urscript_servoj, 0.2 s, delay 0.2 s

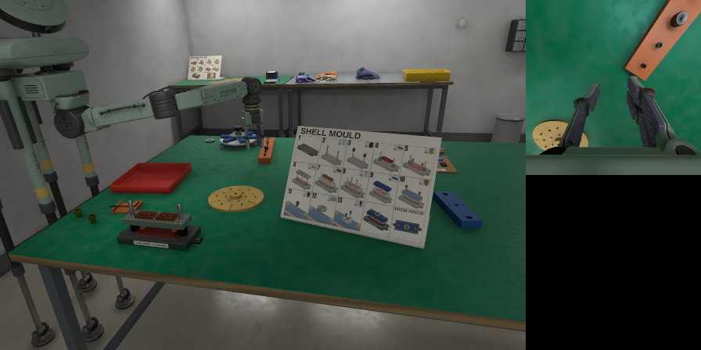R joints -1 99 -94 51 -81 93 -77, 831 299 107, 0 0 -100, 78 63 0, 45. Torso joints 608. Base. Camera 1213 -1090 552, -23 90 -38, 97 22 -5
servoj([-0.0090, 1.7271, -1.6358, 0.8923, -1.4052, 1.6202, -1.3464])
rq_move(159)
set_torso([0.608])
set_base([0.000, 0.000, 0.0000])

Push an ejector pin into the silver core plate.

servoj([-0.0104, 1.7272, -1.6365, 0.8916, -1.4058, 1.6206, -1.3456])
set_base([0.002, 0.076, -0.0018])
